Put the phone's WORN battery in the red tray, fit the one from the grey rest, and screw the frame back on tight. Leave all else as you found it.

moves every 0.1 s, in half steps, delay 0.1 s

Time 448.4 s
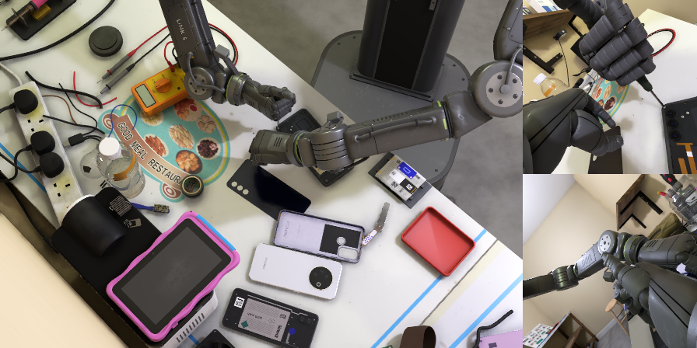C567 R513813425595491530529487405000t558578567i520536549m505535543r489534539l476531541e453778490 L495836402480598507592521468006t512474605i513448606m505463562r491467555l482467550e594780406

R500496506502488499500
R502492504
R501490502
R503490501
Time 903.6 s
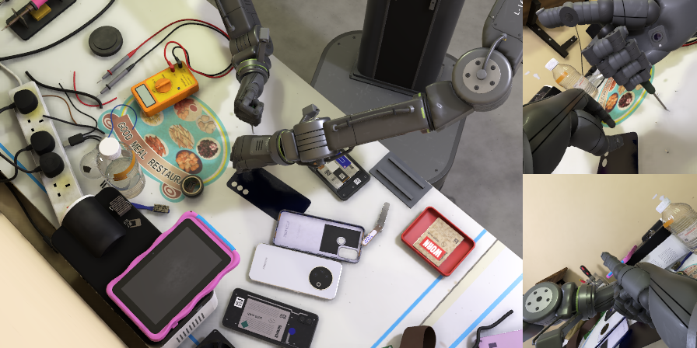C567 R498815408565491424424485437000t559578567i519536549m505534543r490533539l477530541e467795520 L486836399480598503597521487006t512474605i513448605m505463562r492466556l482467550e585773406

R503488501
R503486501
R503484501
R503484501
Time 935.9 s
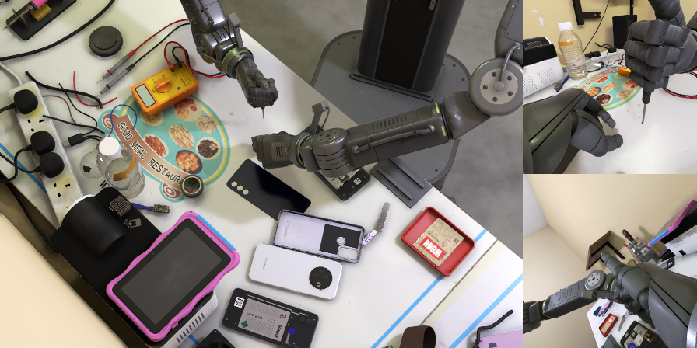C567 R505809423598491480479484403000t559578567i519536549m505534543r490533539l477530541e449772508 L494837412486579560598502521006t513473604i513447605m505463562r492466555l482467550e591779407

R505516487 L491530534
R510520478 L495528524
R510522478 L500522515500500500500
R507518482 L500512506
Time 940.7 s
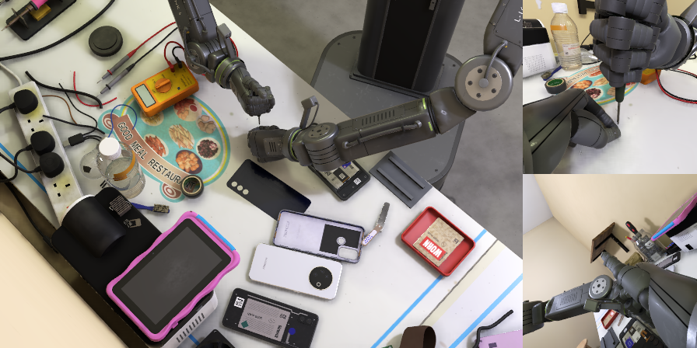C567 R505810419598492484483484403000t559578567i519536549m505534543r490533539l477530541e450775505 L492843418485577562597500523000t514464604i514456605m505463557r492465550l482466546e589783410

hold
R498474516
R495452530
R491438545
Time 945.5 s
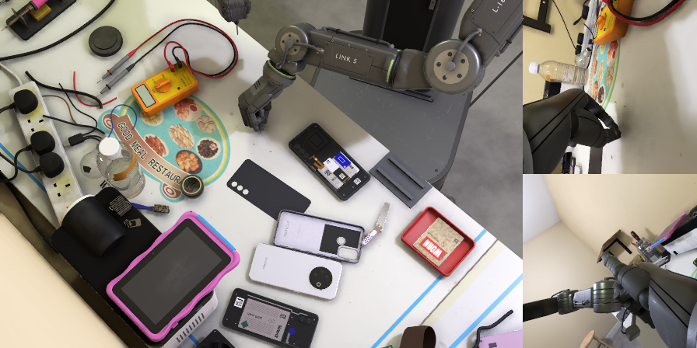C567 R494799465598492484483484403000t559578567i519536549m505534543r490533539l477530541e447744527 L491842420512587452597500524000t513464604i514455605m505463557r492465550l482466546e579787420

L503504501
hold
hold
L503500501
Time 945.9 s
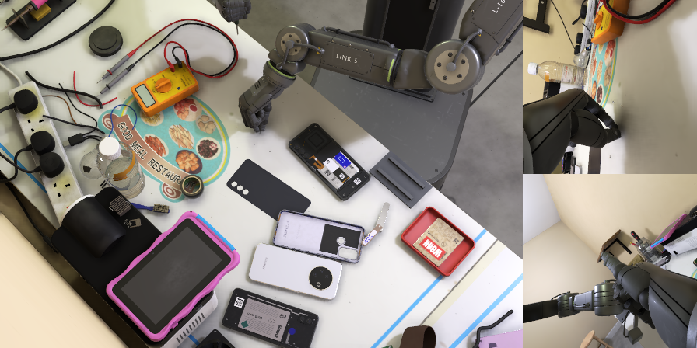C567 R494799465598492484483484403000t559578567i519536549m505534543r490533539l477530541e447744527 L492843420512587451597500524000t513464604i514455605m505463557r492465550l482466546e579788421

Lt500500499i500500499m500500502r500500502l500500501
Lt499506500i499495500m500500504l500500502
Lt499509500i499492500m500500505l500500503
Lm500501503r499500502l500500501
Li499494501m500500502l500500501
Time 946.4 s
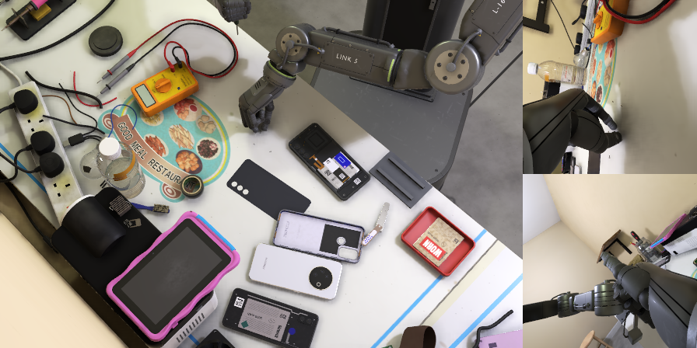C567 R494799465598492484483484403000t559578567i519536549m505534543r490533539l477530541e447744527 L492843420512587452597500524003t513472604i513449605m505464562r492465553l482466548e579788421

Li499496501r500500502l500500501
hold
hold
Lr500501501l500501501
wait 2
Li500499500l501500500
Li499500500
Li500501500
hold
L504500498
hold
L504494500
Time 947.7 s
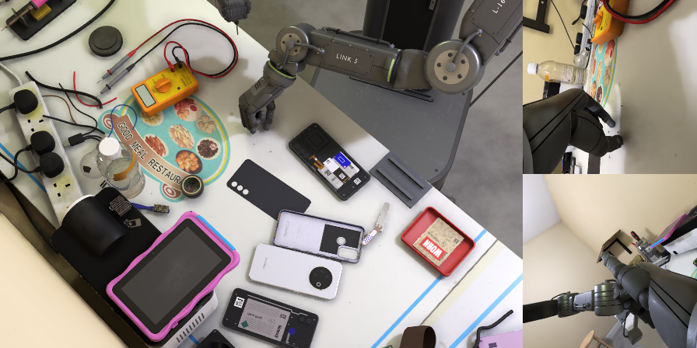C567 R494799465598492484483484403000t559578567i519536549m505534543r490533539l477530541e447744527 L492843420511587452597500524006t513474604i513447606m506463563r492466555l482467550e579788421

L503482501i500501499e500502500
L500476496505506502500i500500499e513506495
L497476484515518505500i500499500e527504482
L496480469523528508500
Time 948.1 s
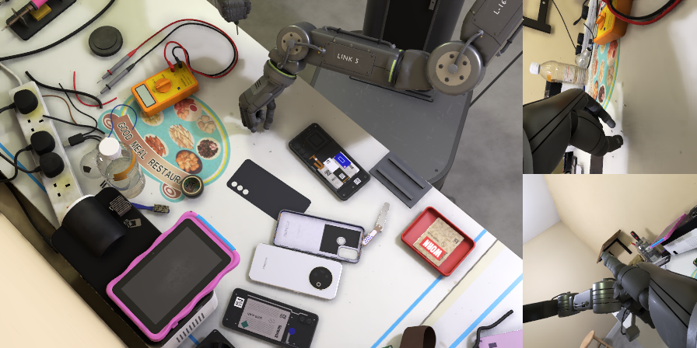C567 R494799465598492484483484403000t559578567i519536549m505534543r490533539l477530541e447744527 L492840419510588453598500522006t513474604i513448605m506463563r492466555l482467550e581788420

L495484457531536511500
L493486453536540513500
L492486451538542514500
L493486453538544514500
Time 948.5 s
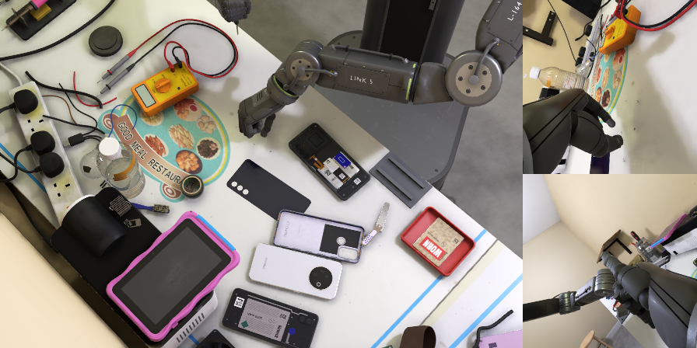C567 R494799464598492484483484403000t559578567i519536549m505534543r490533539l477530541e447744527 L490838413497595469600503501006t513474604i513447605m506463563r492466555l482467550e588784412

L492486451538542514500
L489486448537540515500
L488484444537540515500
L489484457530534515500e463498520
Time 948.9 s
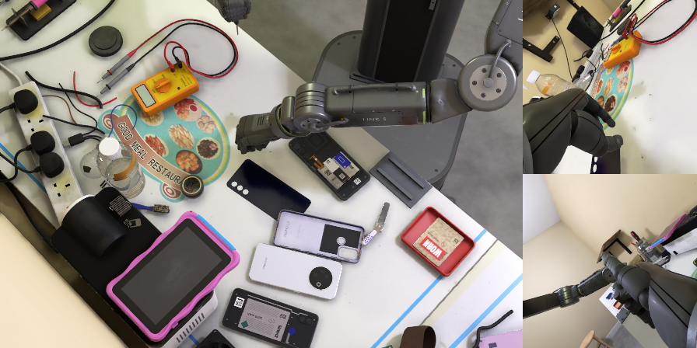C567 R494799464598492484483484403000t559578567i519536549m505534543r490533539l477530541e447744527 L488837405486599493597512478006t513474604i513447605m506463563r492466555l482467550e587778408

L493490479520522511500
hold
hold
hold
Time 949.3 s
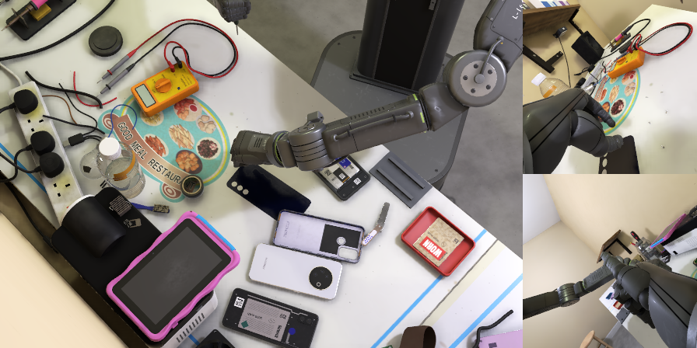C567 R494799465598492484483484403000t559578567i519536549m505534543r490533539l477530541e447744527 L486836401481598507592521468006t513474604i513447605m506463563r492466555l482467550e584779410

L503498503
hold
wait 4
L503496503
hold
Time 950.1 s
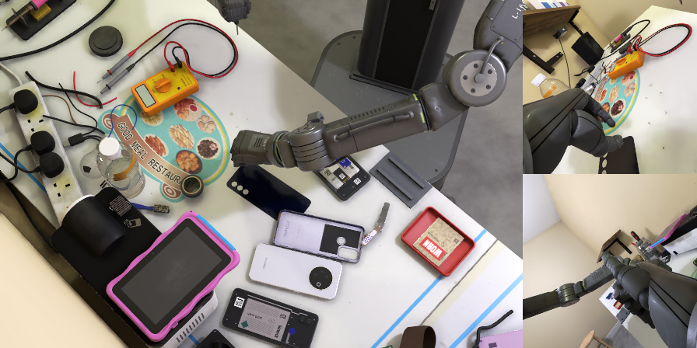C567 R494799465598492484483484403000t559578567i519536549m505534543r490533539l477530541e447744527 L486835401481598507592520468006t513474604i513447605m506463563r492466555l482467550e584779410

hold
hold
R510508461500520500500 L499502498
R516518419500540500500 L497506497
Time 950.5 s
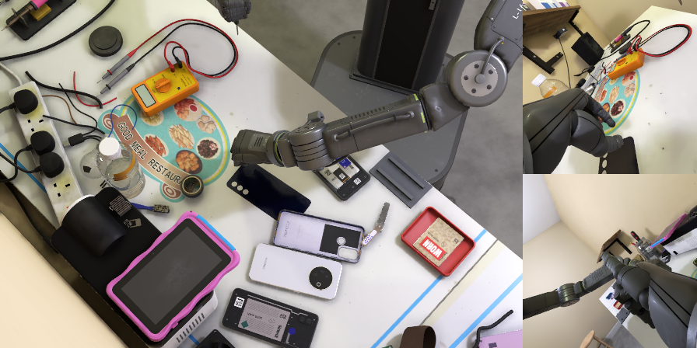C567 R494799463598492481480484403000t559578567i519536549m505534543r490533539l477530541e447744526 L486835401481598506592520468006t513474604i513447605m506463563r492466555l482467550e584779410

R522526391500552500500
R522528382500558500500
R522528382501558502500
R522528382503560501500
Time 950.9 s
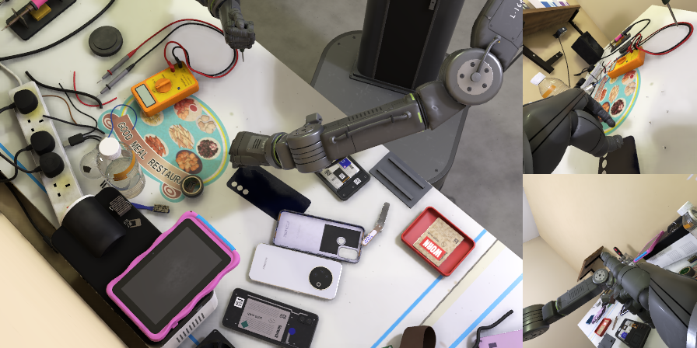C567 R497804442587491452451484414000t559578567i519536549m505534543r490533539l477530541e447757522 L485836401481598507592521468006t513474604i513447605m506463563r492466555l482467550e582779411

R520528383503560501500e519600453
R518528384503560501500
R517528385503560501500
R514528390503558501500
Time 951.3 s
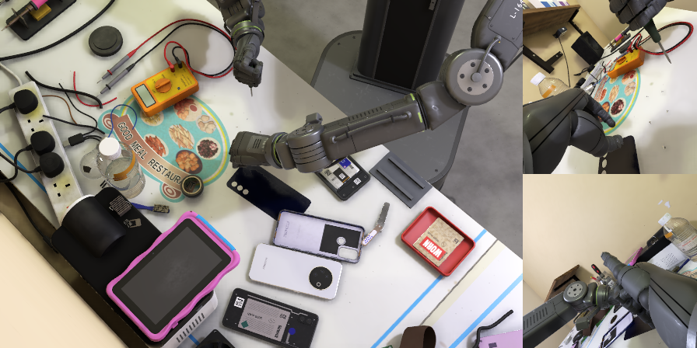C567 R499809421566491425425484436000t559578567i519536549m505534543r490533539l477530541e451775514 L485836401481598506592520468006t513474604i513447605m506463563r492466555l482467550e583779411

R513526418503542501500 L503498501
R510524450
R506518478
R502512495
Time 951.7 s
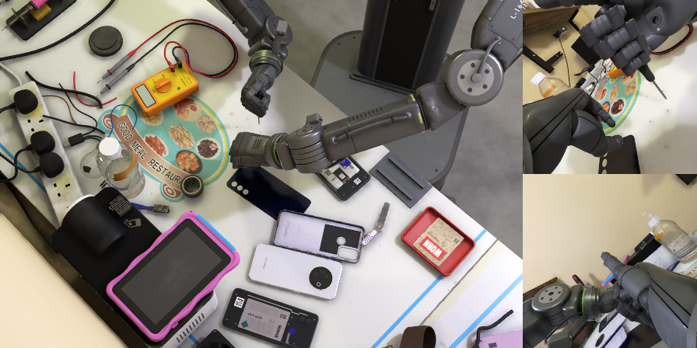C567 R500813410551492415415484450000t559578567i519536549m505534543r490533539l477530541e457786508 L485836401481598507592521468006t513474604i513447605m506463563r492466555l482467550e582779411

R502508499
hold
R503500501500500500500 L503498501501500502500
hold
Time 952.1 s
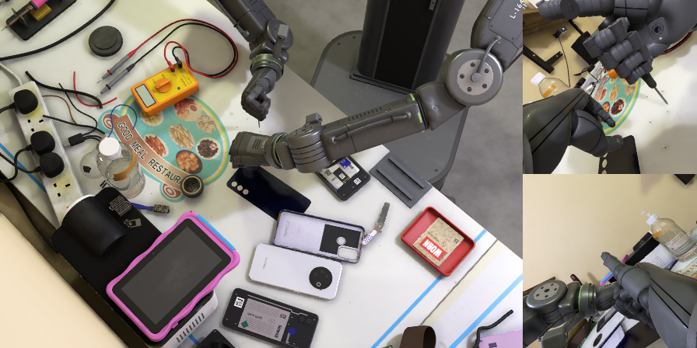C567 R500814409551492414414485451000t559578567i519536549m505534543r490533539l477530541e458787507 L485836401480598507592521468006t513474604i513447605m506463563r492466555l482467550e582779411

hold
hold
R502500499
R501504497
R503504497
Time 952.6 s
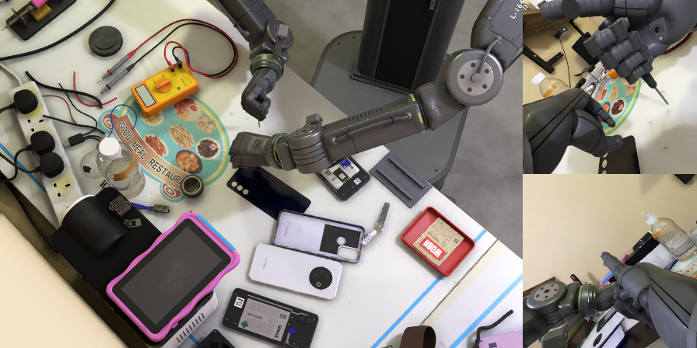C567 R499815409551492414414485451000t559578567i519536549m505534543r490533539l477530541e458787507 L485836401480598507592521468006t513474604i513447605m506463563r492466555l482467550e582779411

R503504497
hold
R504502498
R504500498
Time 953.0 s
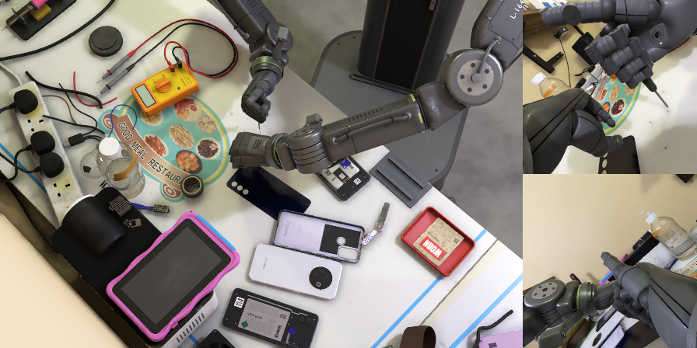C567 R499815409551492414414485451000t559578567i519536549m505534543r490533539l477530541e458788507 L485836401480598507592521468006t513474604i513447605m506463563r492466555l482467550e582779411

R503498497
hold
hold
R503496501
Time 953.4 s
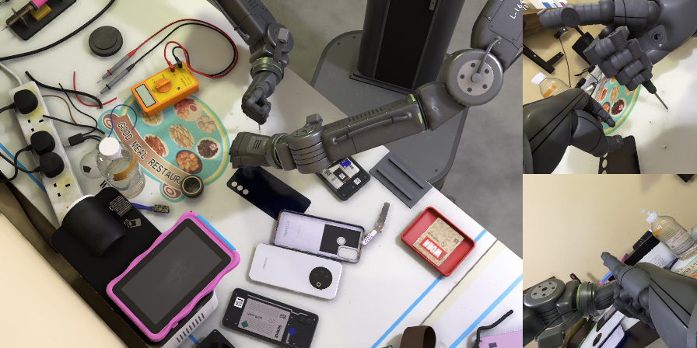C567 R500815408551492414414485451000t559578567i519536549m505534543r490533539l477530541e458788506 L485836401480598507592521468006t513474604i513447605m506463563r492466555l482467550e582779411

R503492501
R503488501
R503486501
R503484501
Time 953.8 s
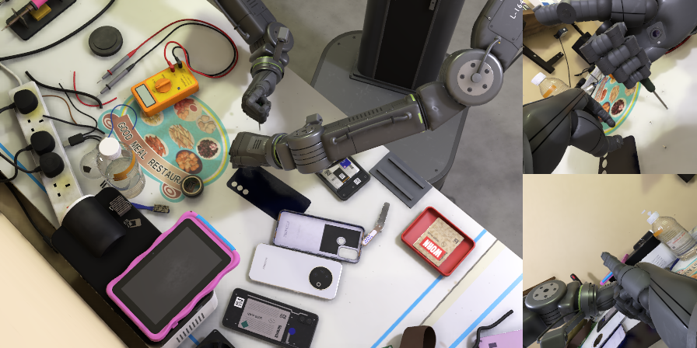C567 R500814408551492414414485451000t559578567i519536549m505534543r490533539l477530541e458788507 L485836401480598507592521468006t513474604i513447605m506463563r492466555l482467550e582779411

R503484501
R503488501
R501492502
hold
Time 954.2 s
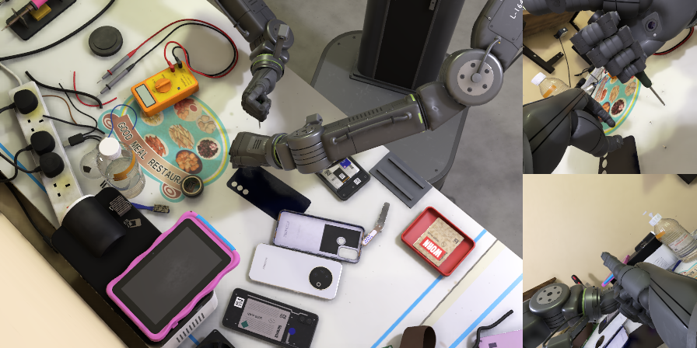C567 R500812408551492414414485451000t559578567i519536549m505534543r490533539l477530541e458787507 L485836401480598507592521468006t513474604i513447605m506463563r492466555l482467550e582779411

hold
hold
hold
hold
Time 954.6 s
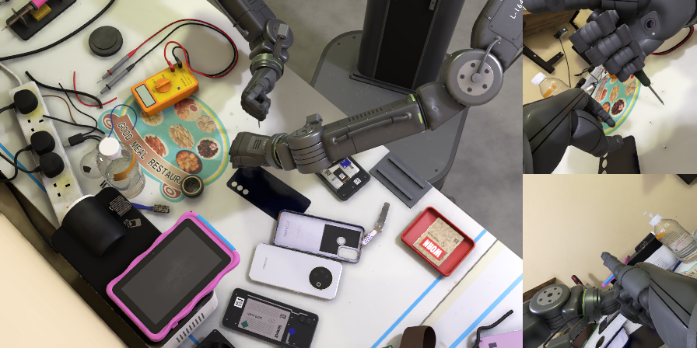C567 R500812408551492414414485451000t559578567i519536549m505534543r490533539l477530541e457787507 L485836401480598507592521468006t513474604i513447605m506463563r492466555l482467550e582779411

hold
R512492502 L535498501
R522484501500496500500 L565498501
R537484506500480500500 L592498503
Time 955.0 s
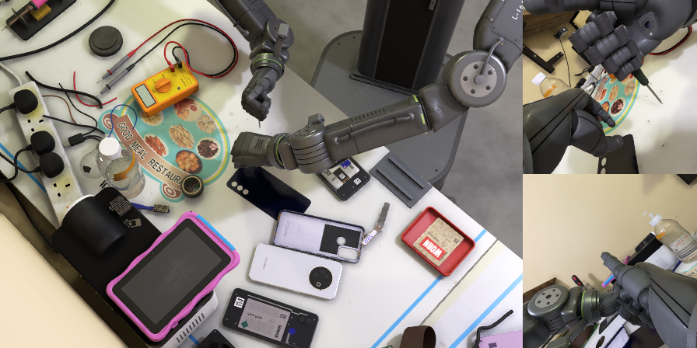C567 R501811408551492415415485450000t559578567i519536549m505534543r490533539l477530541e458787507 L490836400480598507592521468006t513474604i513447605m506463563r492466555l482467550e588780409

R548486510498460501500e484474492 L598498502e604504463
R553492517498440501500 L599498504e602498468
R555496522500428500500 L592498503
R552500526501420502500 L564498503
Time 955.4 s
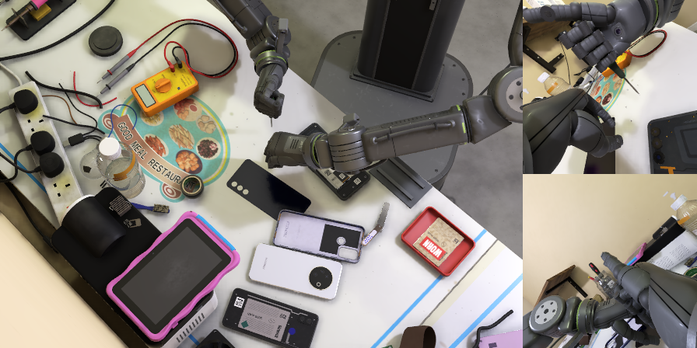C567 R510809411574491433433484428000t559578567i519536549m505534543r490533539l477530541e454782506 L506836401480598506592521468006t513474604i513447605m506463563r492466555l482467550e606780402

R551500528501418502500 L536500502
R547502528501418502500
R545502529501418502500
R543502530501416502500
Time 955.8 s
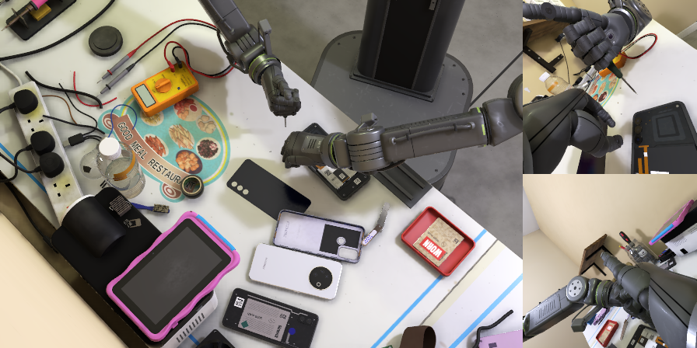C567 R519809417596490475473483405000t559578567i519536549m505534543r490533539l477530541e451776499 L510836401480598507592521468006t513474604i513447605m506463563r492466555l482467550e610780402

R541502531502416504500e498470412
R537502530502416504500
R533502527502420504500
R527506519501442502500
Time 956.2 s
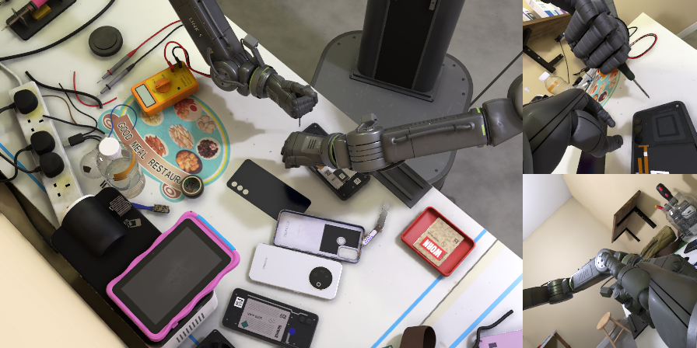C567 R526810423597491522520484403000t559578567i519536549m505534543r490533539l477530541e451772485 L510836401480598507592521468006t513474604i513447605m506463563r492466555l482467550e610780402

R522510510
R513512505
R508510503
hold
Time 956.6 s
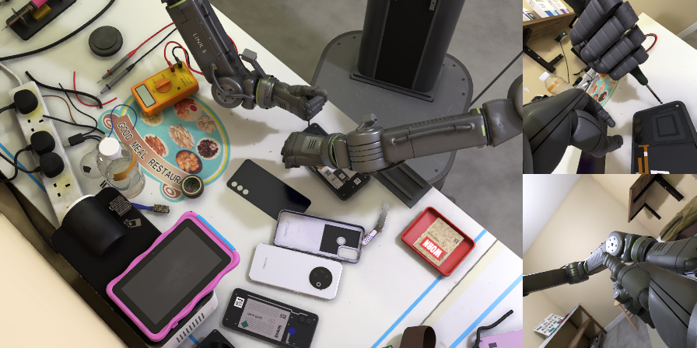C567 R528812425593491535533484407000t559578567i519536549m505534543r490533539l477530541e453773479 L510836401480598507592521468006t513474604i513447605m506463563r492466555l482467550e610780402

R503504501
hold
hold
hold
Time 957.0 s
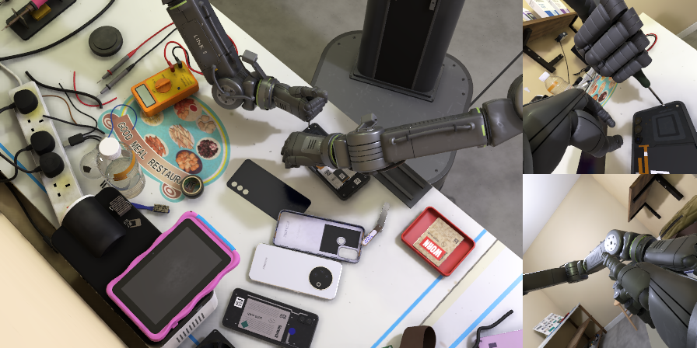C567 R528812425593491535533484407000t559578567i519536549m505534543r490533539l477530541e454773479 L510836401480598507592521468006t513474604i513447605m506463563r492466555l482467550e610780402

hold
hold
hold
hold
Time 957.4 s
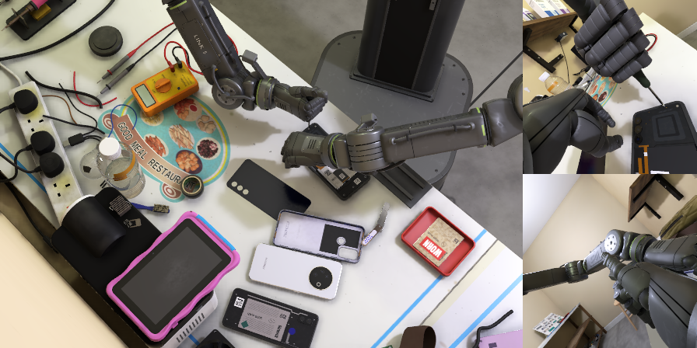C567 R528812425593491535533484407000t559578567i519536549m505534543r490533539l477530541e454773479 L510836401480598507592521468006t513474604i513447605m506463563r492466555l482467550e610780402

hold
hold
hold
hold
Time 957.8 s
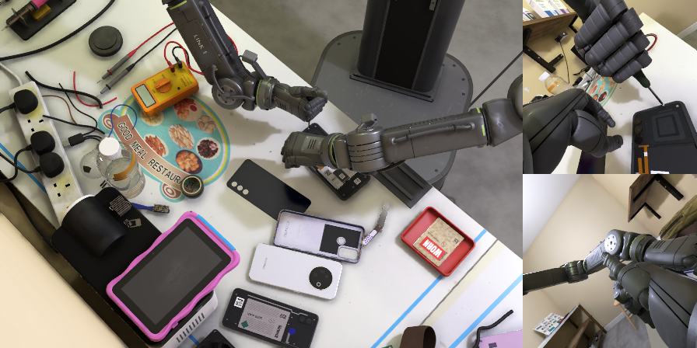C567 R528812425593491535533484407000t559578567i519536549m505534543r490533539l477530541e454773479 L510836401480598507592521468006t513474604i513447605m506463563r492466555l482467550e610780402

hold
hold
hold
hold
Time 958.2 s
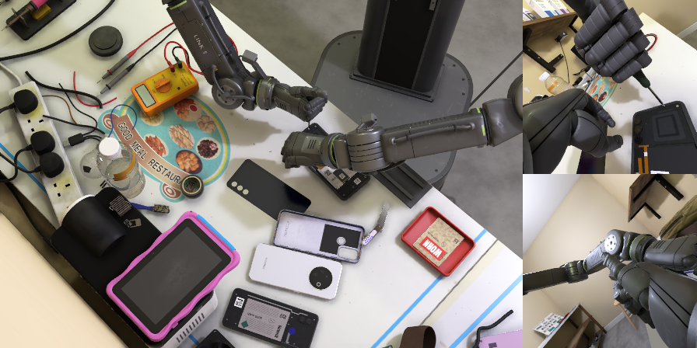C567 R528812425593491535533484407000t559578567i519536549m505534543r490533539l477530541e454773479 L510836401480598507592521468006t513474604i513447605m506463563r492466555l482467550e610780402

hold
hold
hold
hold
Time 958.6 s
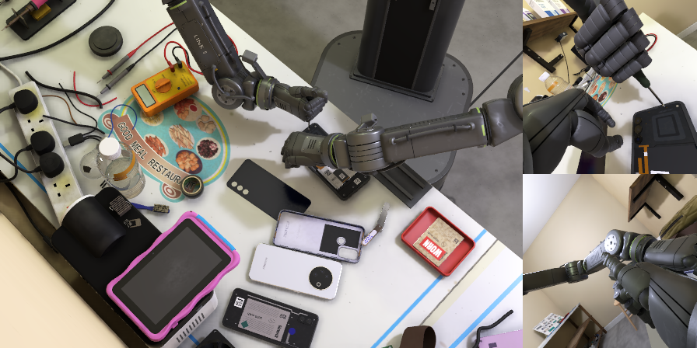C567 R528812425593491535533484407000t559578567i519536549m505534543r490533539l477530541e454773479 L510836401480598507592521468006t513474604i513447605m506463563r492466555l482467550e610780402

hold
R503500501
R503502501
hold
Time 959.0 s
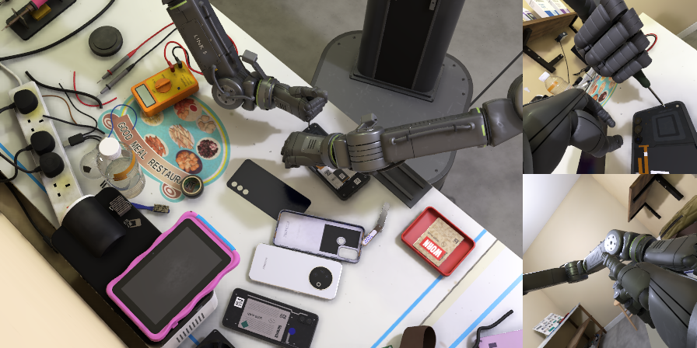C567 R528812425593491535533484407000t559578567i519536549m505534543r490533539l477530541e454773479 L510836401480598507592521468006t513474604i513447605m506463563r492466555l482467550e610780402

hold
hold
hold
hold
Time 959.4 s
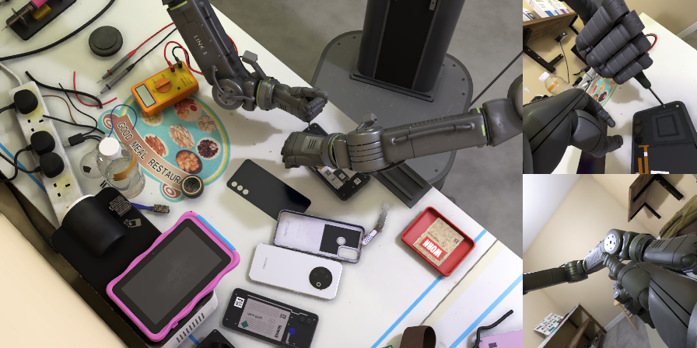C567 R528813425593491535533484407000t559578567i519536549m505534543r490533539l477530541e454773479 L510836401480598507592521468006t513474604i513447605m506463563r492466555l482467550e610780402

hold
hold
hold
hold
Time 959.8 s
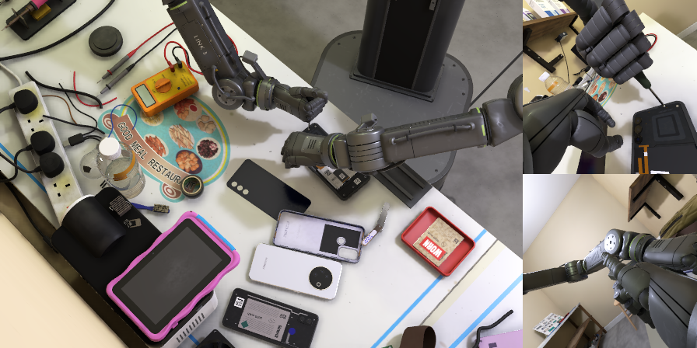C567 R528813425593491535533484407000t559578567i519536549m505534543r490533539l477530541e454773479 L510836401480598507592521468006t513474604i513447605m506463563r492466555l482467550e610780402

hold
hold
hold
hold
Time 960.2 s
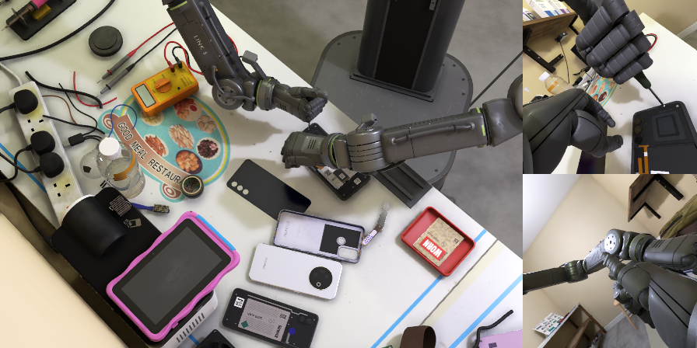C567 R528813425593491535533484407000t559578567i519536549m505534543r490533539l477530541e454773479 L510836401480598507592521468006t513474604i513447605m506463563r492466555l482467550e610780402

hold
hold
hold
hold
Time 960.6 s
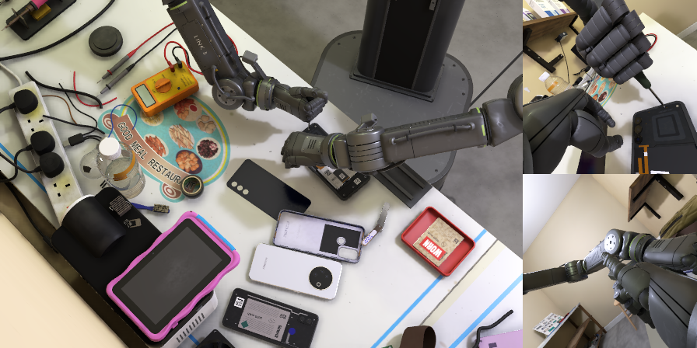C567 R528813425593491535533484407000t559578567i519536549m505534543r490533539l477530541e454773479 L510836401480598507592521468006t513474604i513447605m506463563r492466555l482467550e610780402

hold
R503500503
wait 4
R503498503
R503496503
hold
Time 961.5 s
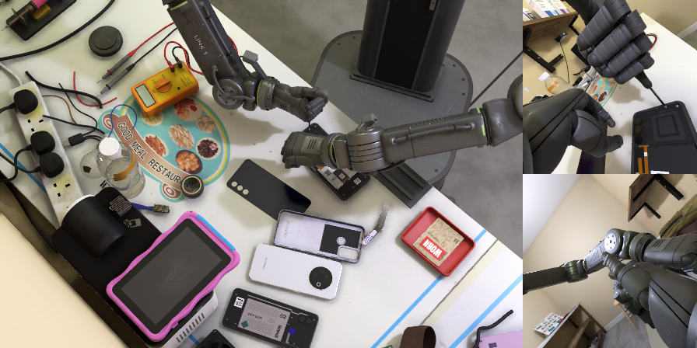C567 R528813425593491535533484407000t559578567i519536549m505534543r490533539l477530541e454774479 L510836401480598507592521468006t513474604i513447605m506463563r492466555l482467550e610780402

hold
hold
R503502501
R504506500
R504506500
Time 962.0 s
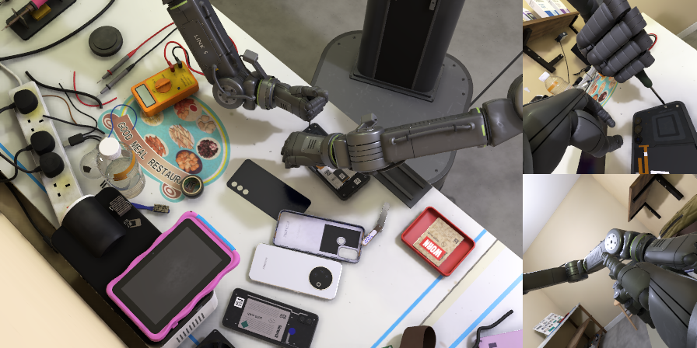C567 R528813425593491535533484407000t559578567i519536549m505534543r490533539l477530541e454774479 L510836401480598507592521468006t513474604i513447605m506463563r492466555l482467550e610780402

R503506501
hold
hold
hold
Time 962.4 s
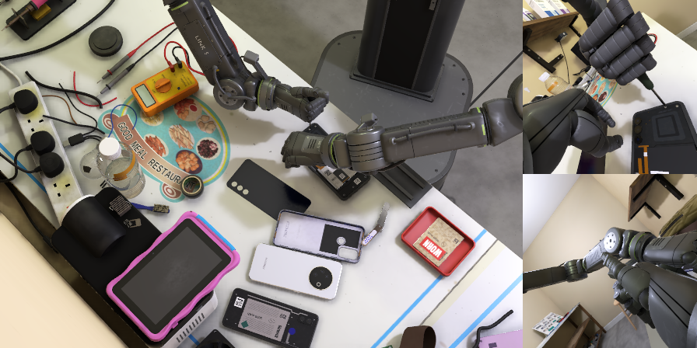C567 R529813425593492535534484407000t559578567i519536549m505534543r490533539l477530541e454774479 L510836401480598507592521468006t513474604i513447605m506463563r492466555l482467550e610780402

R502500499
R500494500
hold
R501494502
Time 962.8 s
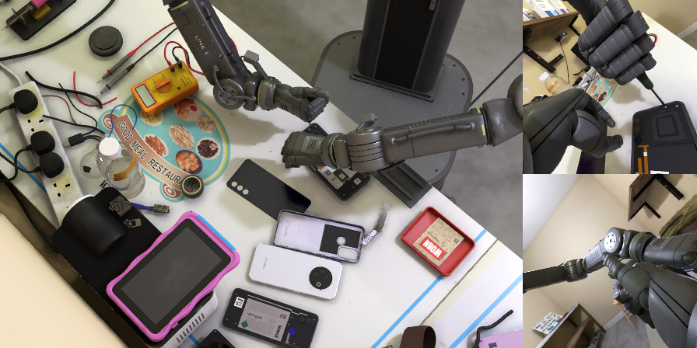C567 R528813425593492535533484407000t559578567i519536549m505534543r490533539l477530541e454774479 L510837401480598507592521468006t513474604i513447605m506463563r492466555l482467550e610780402

R503494501
R504494500
R504496498
R502500499
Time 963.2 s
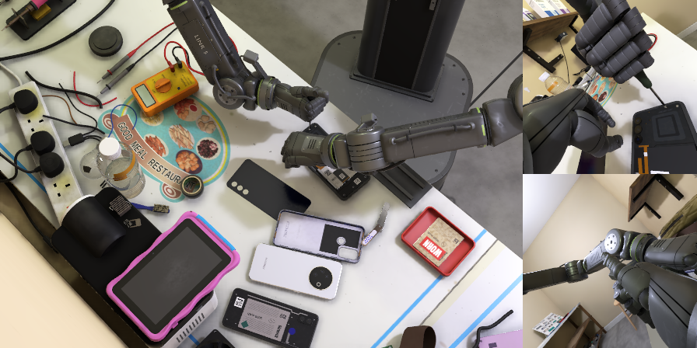C567 R529812425593491535533484407000t559578567i519536549m505534543r490533539l477530541e454773479 L510836401480598507592521468006t513474604i513447605m506463563r492466555l482467550e610780402

R502502499
R503504501
R503506501
R501506502
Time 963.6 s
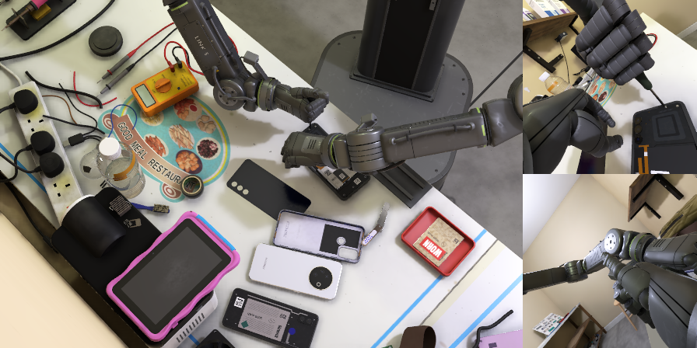C567 R529813424593491535533484407000t559578567i519536549m505534543r490533539l477530541e454774479 L510836401480598507592521468006t513474604i513447605m506463563r492466555l482467550e610780402

hold
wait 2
R503500503
hold
hold
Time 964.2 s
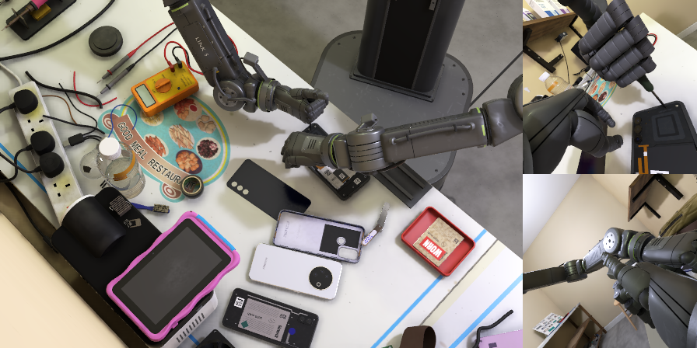C567 R529814424593491535533484407000t559578567i519536549m505534543r490533539l477530541e454774479 L510836401480598507592521468006t513474604i513447605m506463563r492466555l482467550e610780402

R501500502
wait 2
R503496501
R503492501
R503490501
R501492502
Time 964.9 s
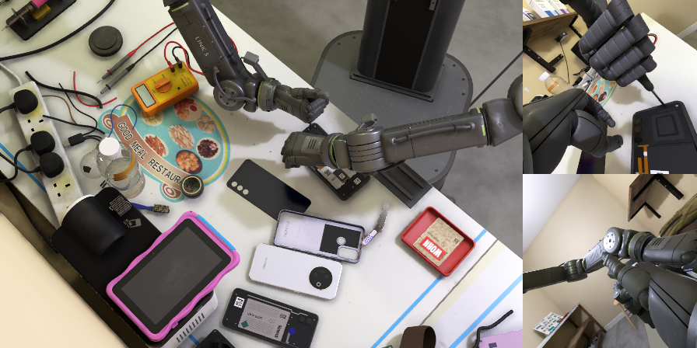C567 R529813424593491535533484407000t559578567i519536549m505534543r490533539l477530541e454774479 L510836401480598507592521468006t513474604i513447605m506463563r492466555l482467550e610780402

R501494502
R501496502
R501498502
R501500502
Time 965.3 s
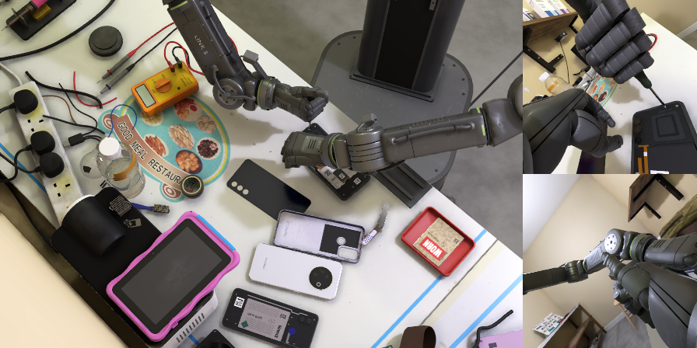C567 R528812425593491535533484407000t559578567i519536549m505534543r490533539l477530541e454773479 L510836401480598507592521468006t513474604i513447605m506463563r492466555l482467550e610780402

R501502502
R503504501
R503504501
R503506501
hold
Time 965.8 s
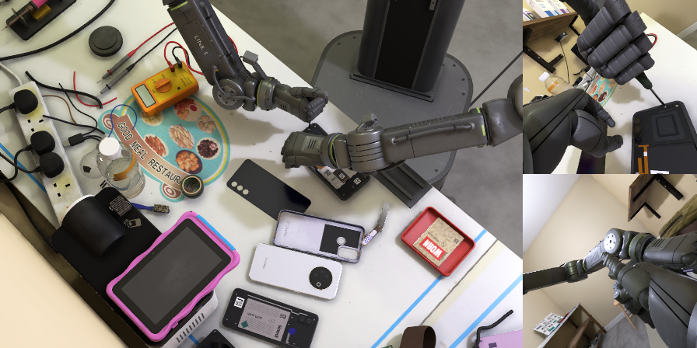C567 R528813425593491535533484407000t559578567i519536549m505534543r490533539l477530541e454774479 L510836401480598507592521468006t513474604i513447605m506463563r492466555l482467550e610780402

hold
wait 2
R501504502
R500506500
R501506497502508499500
